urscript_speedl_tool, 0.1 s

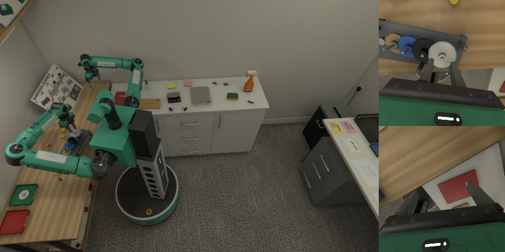R -750 1193 1363, -1 100 0, 28 0 96, 110. L -824 1250 949, -1 100 -1, 20 1 98, 36. Base. Camera 1406, 0 79 61, 100 0 0

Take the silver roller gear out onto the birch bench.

speedl(in_tool([0.000, -0.003, -0.001, 0.00, 0.00, 0.00]), a=5) # right
rq_move(0) # right
speedl(in_tool([0.000, 0.000, 0.000, 0.00, 0.00, 0.00]), a=5) # left
rq_move(172) # left
set_base([0.000, 0.000, 0.00])
